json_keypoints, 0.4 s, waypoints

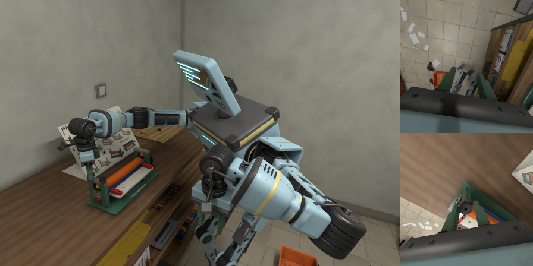R 641 -163 160, -1 0 -100, -8 -100 0, 34. L 380 338 221, 0 0 -100, 51 -86 0, 48. Base. Camera 672 726 719, -48 -78 -41, -86 50 5
{"right": {"points": [641.6, -162.6, 279.9, 643.0, -136.2, 159.8, 638.6, -189.7, 160.0]}, "left": {"points": [379.7, 338.0, 340.7, 397.1, 308.5, 220.8, 362.4, 367.2, 220.7]}, "base": [0.0, 0.0, 0.000]}

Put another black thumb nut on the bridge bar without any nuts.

{"right": {"points": [620.7, -188.5, 307.1, 621.5, -156.5, 187.0, 618.5, -221.1, 187.2]}, "left": {"points": [379.6, 337.8, 340.6, 397.0, 308.4, 220.7, 362.3, 367.1, 220.6]}}
